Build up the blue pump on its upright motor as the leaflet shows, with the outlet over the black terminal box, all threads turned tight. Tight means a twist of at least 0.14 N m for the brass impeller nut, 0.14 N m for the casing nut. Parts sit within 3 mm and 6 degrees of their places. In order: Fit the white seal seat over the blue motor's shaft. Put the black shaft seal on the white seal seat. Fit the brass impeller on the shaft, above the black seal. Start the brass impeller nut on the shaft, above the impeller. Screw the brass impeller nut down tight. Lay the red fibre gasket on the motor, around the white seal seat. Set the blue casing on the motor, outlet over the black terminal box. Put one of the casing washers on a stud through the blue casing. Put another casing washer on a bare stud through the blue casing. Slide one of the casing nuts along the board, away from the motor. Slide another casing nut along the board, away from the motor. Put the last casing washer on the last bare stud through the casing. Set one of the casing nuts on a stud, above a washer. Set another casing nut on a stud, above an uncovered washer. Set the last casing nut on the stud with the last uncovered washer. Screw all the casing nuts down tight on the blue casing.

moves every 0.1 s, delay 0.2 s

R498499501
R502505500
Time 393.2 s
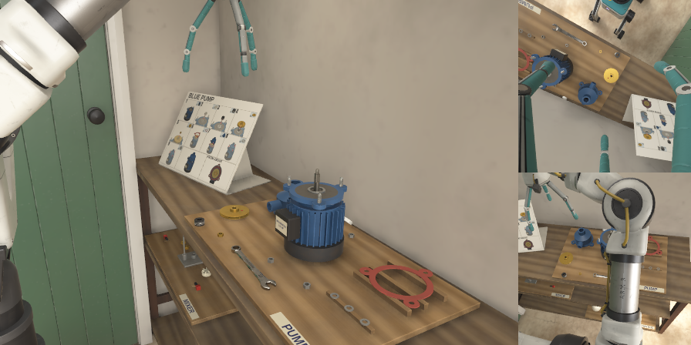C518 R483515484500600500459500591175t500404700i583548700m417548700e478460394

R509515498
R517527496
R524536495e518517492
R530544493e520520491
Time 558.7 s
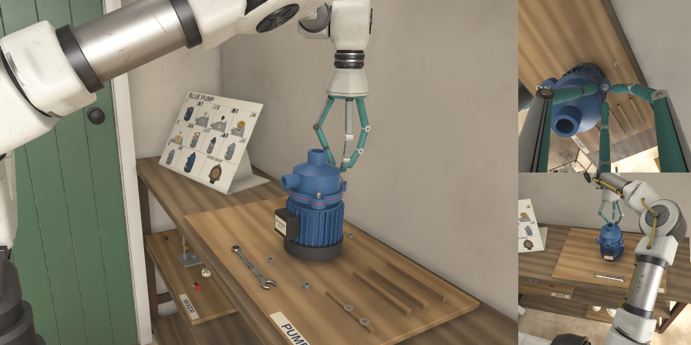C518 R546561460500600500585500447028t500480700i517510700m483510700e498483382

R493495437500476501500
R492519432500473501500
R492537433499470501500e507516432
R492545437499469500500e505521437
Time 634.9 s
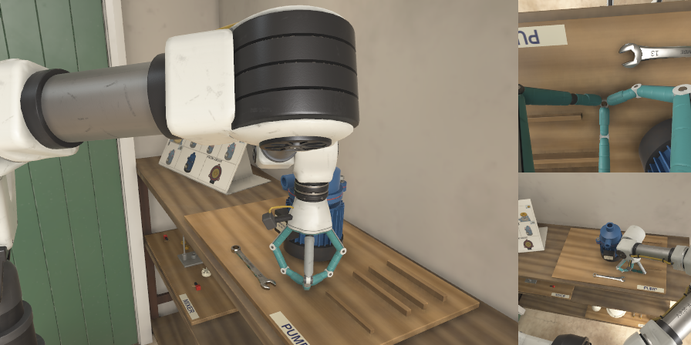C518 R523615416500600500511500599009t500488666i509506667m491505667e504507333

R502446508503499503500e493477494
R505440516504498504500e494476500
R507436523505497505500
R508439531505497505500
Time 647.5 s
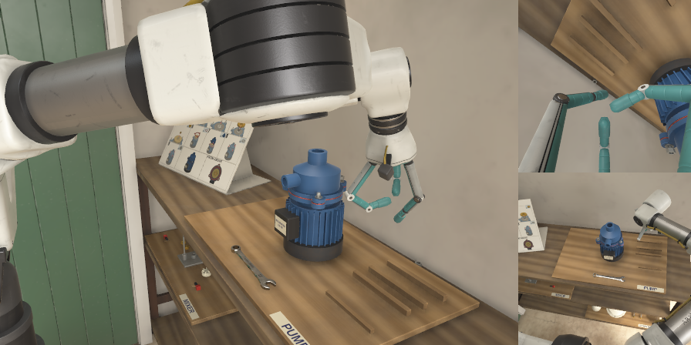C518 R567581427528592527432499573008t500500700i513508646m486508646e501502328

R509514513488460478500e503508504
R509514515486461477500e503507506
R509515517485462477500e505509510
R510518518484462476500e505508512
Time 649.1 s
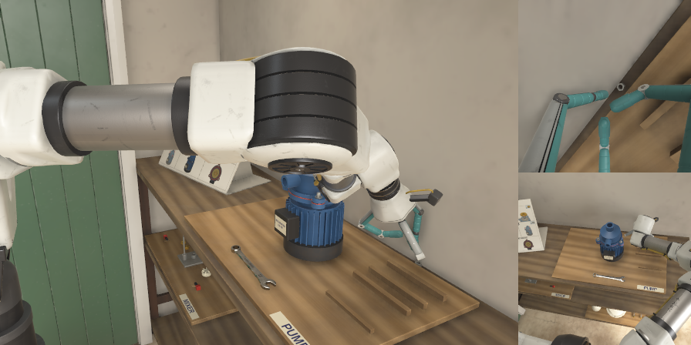C518 R584606445550579536432561460009t500501699i513508646m486508646e507515343

R502511499t500497501
R500510500
R499509500t500495502
R500505500
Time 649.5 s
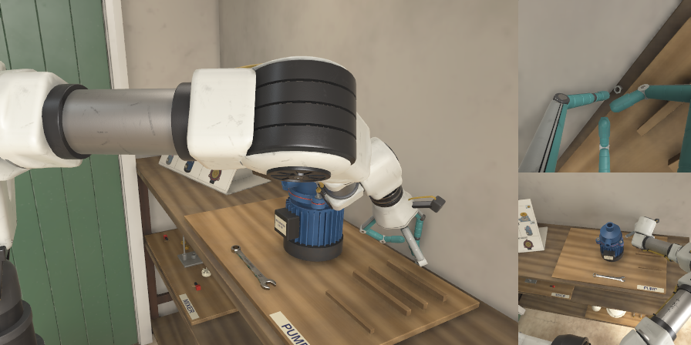C518 R585609444549579537432561460010t500503698i513508646m486508646e507517342

R501502499t500495502
R501499497
R502499495t500494503
R501499494
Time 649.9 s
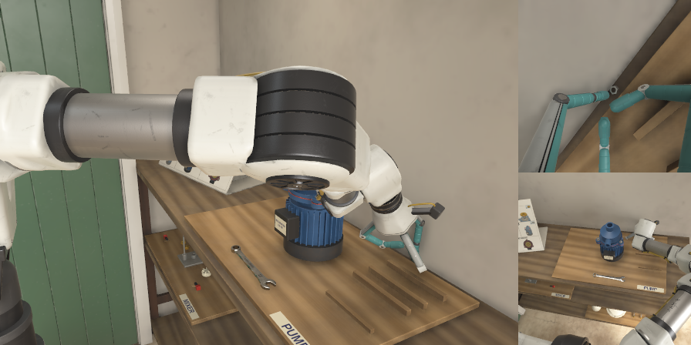C518 R585611444549579538432562460010t500502699i513508646m486508646e507519342

R501498494
R501498494t500494502
R501498494
R500498494
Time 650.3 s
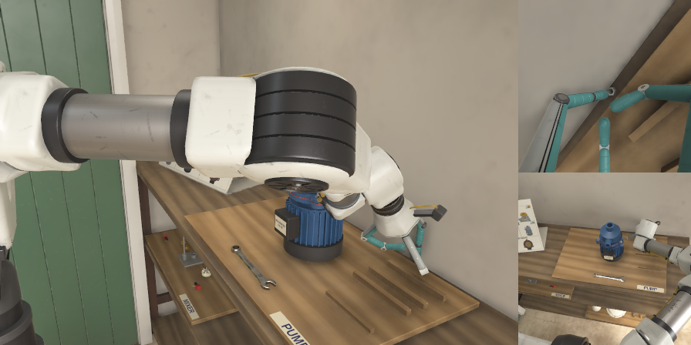C518 R585612442549579537432561460008t500500700i513508646m486508646e507519341

R500498494
R500498494t500497501
R500498494t500499500
R500498494
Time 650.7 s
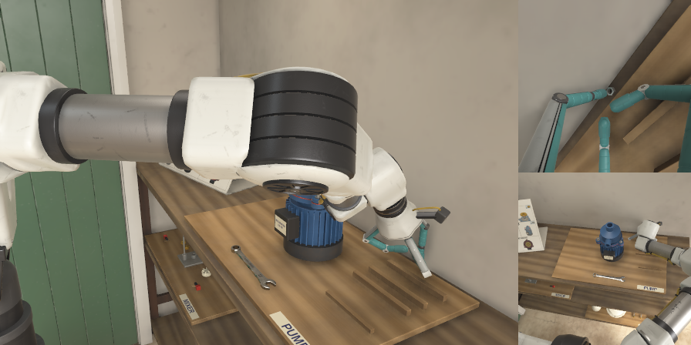C518 R585612440549579537432561460010t500497701i513508646m486508646e507519339

R500499495t500502499
R501499495t500503499
R501499495t500503499
R501498494
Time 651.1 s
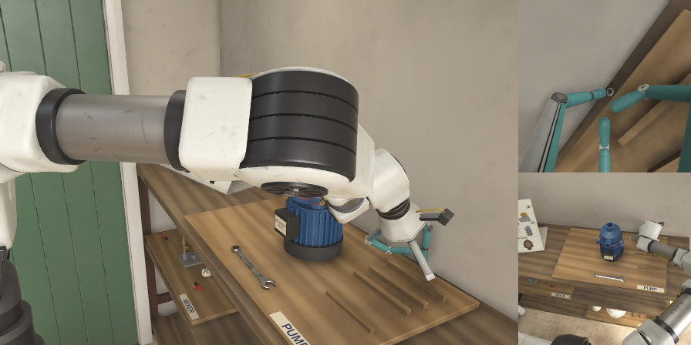C518 R586611437549579537432562460010t500497701i513508646m486508646e506518337

R500498495
R500498495
R500499496
hold
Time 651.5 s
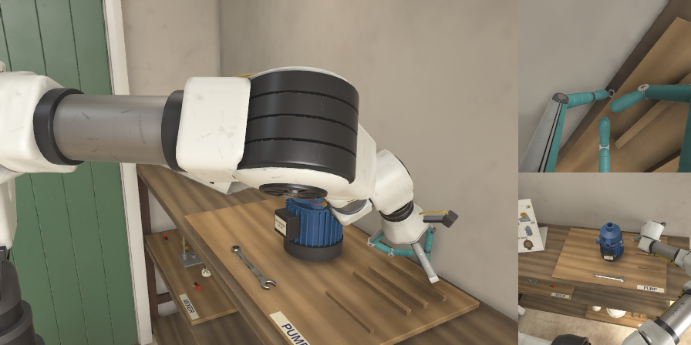C518 R587611435549579537432562460008t500500700i513508646m486508646e506518336

hold
hold
hold
R499498499
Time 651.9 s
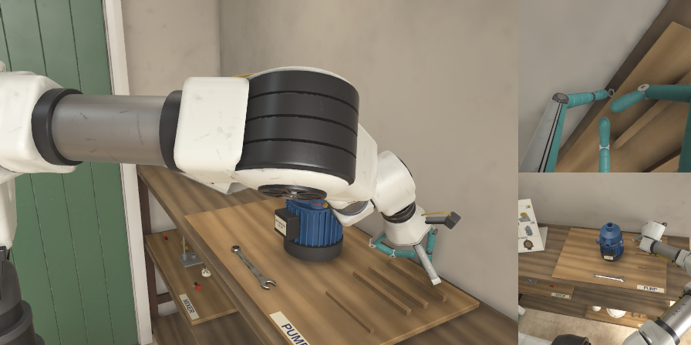C518 R587612434549579537432561460008t500500700i513508646m486508646e506518335

R499498497
R500498495
R500499494
R501499494
R501499494
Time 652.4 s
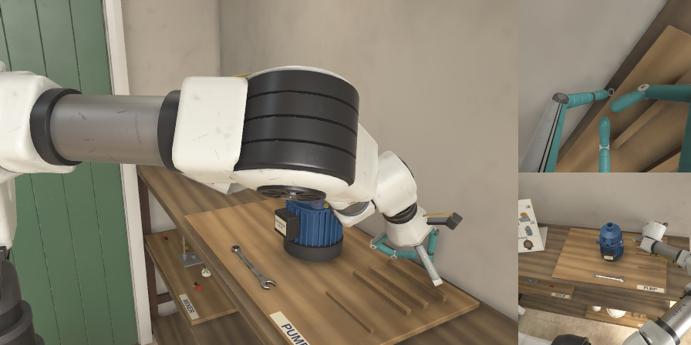C518 R587611433549579537432562460008t500500700i513508646m486508646e505518335

R502499492
R503499491
R504498490
R504498490
